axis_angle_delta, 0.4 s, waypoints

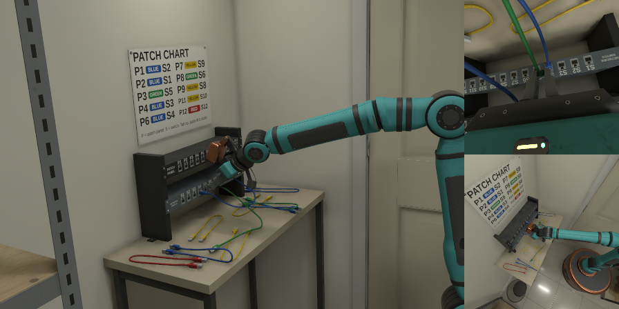R 819 215 138, 76 8 -64, -11 99 0, 13. Camera -174 1374 599, 60 -76 -23, -79 -61 -6

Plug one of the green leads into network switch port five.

position: 1.1 -1.4 -2.2; gripper: 0.0
